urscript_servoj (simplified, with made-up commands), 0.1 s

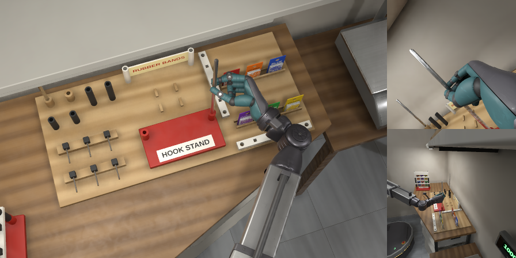R joints 46 80 186 96 -70 -20, 703 -350 224, 50 86 -5, 86 -49 14, 5, tips 17 43 122, 22 64 122, 5 62 122, -9 31 78, -19 32 71. Torso joints 636. Camera 230 -79 1324, 33 -15 -93, -39 -92 1
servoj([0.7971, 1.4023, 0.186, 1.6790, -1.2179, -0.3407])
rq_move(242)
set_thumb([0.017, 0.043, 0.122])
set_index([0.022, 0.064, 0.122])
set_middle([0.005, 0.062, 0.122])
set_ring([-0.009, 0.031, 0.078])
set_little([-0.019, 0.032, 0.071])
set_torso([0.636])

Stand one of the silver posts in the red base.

servoj([0.7978, 1.3924, 0.188, 1.6822, -1.2197, -0.3514])
rq_move(255)
set_thumb([0.018, 0.057, 0.116])
set_index([0.022, 0.058, 0.121])
set_middle([0.005, 0.055, 0.119])
set_ring([-0.009, 0.031, 0.079])
set_little([-0.018, 0.032, 0.071])
